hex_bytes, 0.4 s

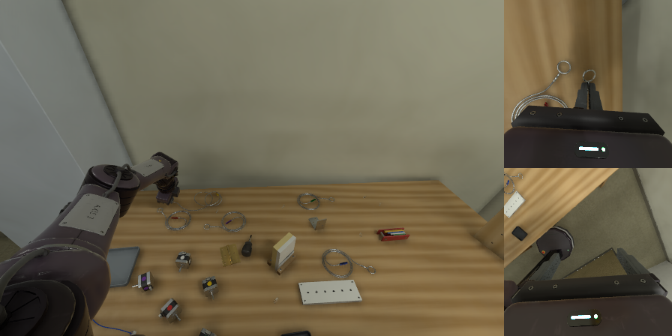R 595 202 -78, 0 100 0, 88 0 -47, 110. L -365 680 657, -20 93 31, 15 -28 95, 3. Base. Head 28 37. Camera 1461, 0 61 80, 100 0 0

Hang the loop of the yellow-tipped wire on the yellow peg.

7FF7FB7FD8008008000007F98EB4597EF81083EFF6800800800800800
